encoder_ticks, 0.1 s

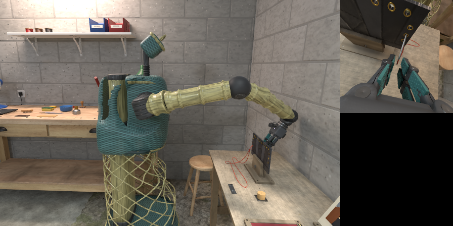R joints 108 17 45 66 -37 -92 30, 817 -124 835, -54 1 -84, 0 100 1, 18. Torso joints 545. Base. Camera 265 -1426 1326, -4 98 -22, 100 4 0
3272,2238,2564,2797,1623,1002,2390,18,545,0,0,2048

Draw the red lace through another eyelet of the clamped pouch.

3274,2239,2560,2807,1618,1015,2395,18,545,0,0,2048
